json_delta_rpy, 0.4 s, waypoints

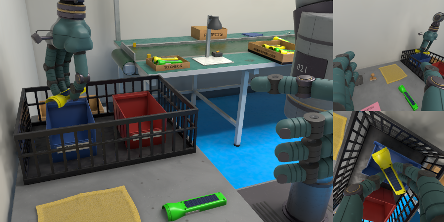R 991 -176 962, 12 -3 -99, 45 -89 8, 41, tips 0 -25 234, 37 26 236, 0 44 236, -37 86 235. L 686 458 1108, 89 -44 -13, -44 -90 6, 202, tips 0 120 232, 37 -117 234, 0 -117 234, -37 -117 234. Camera 1023 835 1318, -32 -85 -41, -94 34 1

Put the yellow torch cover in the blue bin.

{"right": {"position": {"x": 0.4, "y": 0.1, "z": -100.8}, "grip": 0.13, "thumb": {"thumb_x": 0.0, "thumb_y": 20.9, "thumb_z": -8.0}, "index": {"index_x": -1.0, "index_y": -12.6, "index_z": -4.1}, "middle": {"middle_x": -1.0, "middle_y": -16.1, "middle_z": -3.6}, "ring": {"ring_x": 0.0, "ring_y": -0.4, "ring_z": 0.1}}, "left": {"position": {"x": 0.1, "y": 0.0, "z": -100.2}, "rotation": {"roll": 0.1, "pitch": -0.1, "yaw": 0.0}}}
